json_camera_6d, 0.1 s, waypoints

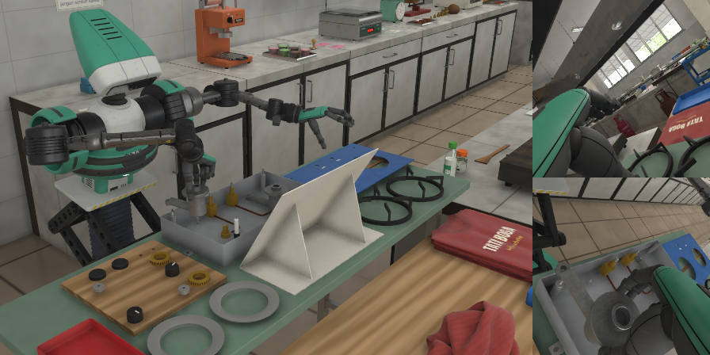R -195 32 1659, -1 92 39, 18 -39 90, 67, tips 15 5 124, 24 87 125, 6 88 125, -10 43 56, -22 42 51. L 227 -139 1955, 69 72 11, -68 58 45, 96, tips 15 12 123, 21 -106 124, 4 -106 125, -13 -107 122, -28 -104 102. Base. Camera 872, 0 -92 -40
{"right": {"position": [-0.195, 0.032, 1.659], "rotation": [-0.983, -0.080, 0.167, 0.185, -0.386, 0.904], "gripper": 0.067, "thumb": [0.015, 0.005, 0.124], "index": [0.024, 0.087, 0.125], "middle": [0.006, 0.088, 0.125], "ring": [-0.010, 0.043, 0.056], "little": [-0.022, 0.042, 0.051]}, "left": {"position": [0.227, -0.139, 1.955], "rotation": [-0.263, 0.382, -0.886, -0.679, 0.579, 0.451], "gripper": 0.096, "thumb": [0.015, 0.012, 0.123], "index": [0.021, -0.106, 0.124], "middle": [0.004, -0.106, 0.125], "ring": [-0.013, -0.107, 0.122], "little": [-0.028, -0.104, 0.102]}, "base": [0.000, 0.000, 0.000]}

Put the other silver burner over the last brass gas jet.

{"right": {"position": [-0.167, 0.028, 1.676], "rotation": [-0.984, -0.076, 0.163, 0.179, -0.391, 0.903], "gripper": 0.053, "thumb": [0.016, 0.024, 0.123], "index": [0.023, 0.078, 0.125], "middle": [0.006, 0.079, 0.124], "ring": [-0.010, 0.043, 0.055], "little": [-0.022, 0.042, 0.051]}, "left": {"position": [0.227, -0.140, 1.955], "rotation": [-0.270, 0.381, -0.884, -0.677, 0.578, 0.456], "gripper": 0.096, "thumb": [0.015, 0.012, 0.123], "index": [0.021, -0.106, 0.124], "middle": [0.004, -0.106, 0.125], "ring": [-0.013, -0.107, 0.122], "little": [-0.028, -0.104, 0.102]}, "base": [0.000, 0.000, 0.000]}
